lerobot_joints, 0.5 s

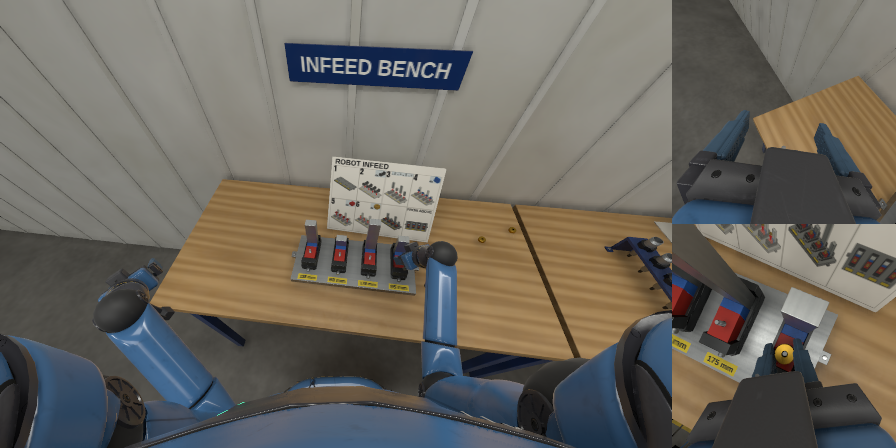R joints 12 0 105 18 -81 -37, 527 -246 87, 45 21 -87, 43 -90 1, 27. L joints 43 -10 138 0 -75 4, 392 507 265, 58 55 -60, 71 -70 5, 94. Torso joints 783. Base. Camera 104 -2 851, 61 -2 -79, -3 -100 0
{"right_j1.pos": 12.3, "right_j2.pos": 0.3, "right_j3.pos": 104.8, "right_j4.pos": 17.5, "right_j5.pos": -81.1, "right_j6.pos": -36.6, "right_grip.pos": 29, "left_j1.pos": 43.0, "left_j2.pos": -9.7, "left_j3.pos": 137.6, "left_j4.pos": -0.1, "left_j5.pos": -74.6, "left_j6.pos": 3.8, "left_grip.pos": 100, "t1.pos": 782.6, "forward.pos": 0.0, "left.pos": 0.0, "turn_left.pos": 0.0}

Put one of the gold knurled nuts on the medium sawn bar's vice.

{"right_j1.pos": -3.6, "right_j2.pos": -0.6, "right_j3.pos": 105.8, "right_j4.pos": -15.2, "right_j5.pos": -79.5, "right_j6.pos": 31.0, "right_grip.pos": 1, "left_j1.pos": 43.0, "left_j2.pos": -9.7, "left_j3.pos": 137.6, "left_j4.pos": -0.1, "left_j5.pos": -74.6, "left_j6.pos": 3.8, "left_grip.pos": 100, "t1.pos": 782.6, "forward.pos": 0.0, "left.pos": 0.1, "turn_left.pos": 0.0}
